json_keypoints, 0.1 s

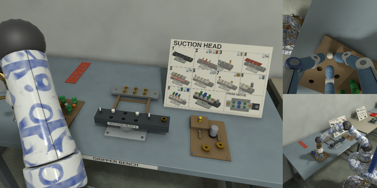R 498 293 902, 0 -1 -100, 98 -18 0, 21, tips 0 -19 146, 16 9 146, -16 9 146. Base. Camera -140 -131 1494, 81 -1 -59, -1 -100 1
{"arm": {"points": [498.2, 294.0, 1021.6, 477.7, 296.8, 901.6, 518.0, 289.6, 901.5], "thumb": [0.0, -18.9, 146.4], "index": [16.0, 9.1, 146.5], "middle": [-15.7, 9.0, 146.4]}, "base": [0.0, 0.0, 0.000]}

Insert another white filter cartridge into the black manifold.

{"arm": {"points": [498.2, 294.1, 1015.3, 477.6, 297.0, 895.4, 518.1, 289.7, 895.3], "thumb": [0.0, -19.0, 146.4], "index": [15.3, 8.5, 146.5], "middle": [-15.0, 8.5, 146.1]}, "base": [0.2, 0.0, 0.000]}
